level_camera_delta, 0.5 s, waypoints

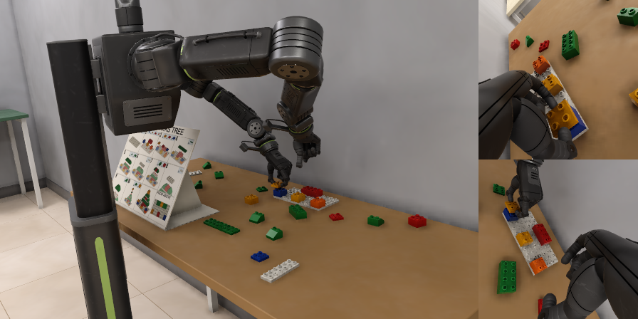R 148 346 1206, 0 100 0, 38 0 92, 28, tips 13 11 91, 13 67 91, 6 36 63, -9 34 55, -18 33 50. L 91 469 1414, -2 100 -3, -63 1 78, 17, tips 14 -19 91, 14 -58 91, 5 -38 53, -8 -34 48, -18 -34 44. Base. Camera 506, -2 25 97, 100 8 0

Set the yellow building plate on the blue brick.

R500500500t500501500i500500500m500501501r500500500l500500500 L506509500501499502485t501489496i502512495m500500500r500500500l500500500 B500500500
